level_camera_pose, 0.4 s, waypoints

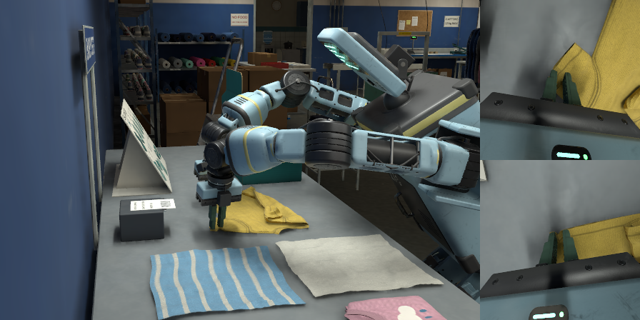R -90 499 1540, -11 97 24, 91 0 42, 12. L -63 500 1296, -9 98 18, 91 1 42, 12. Base. Camera 515, 0 24 97, 100 0 0
R478625635489597524591500542012 L484625574491598518591501542012 B500500500

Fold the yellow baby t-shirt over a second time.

R479626635491596525591498542006 L485626575491598518591501542009 B500499500
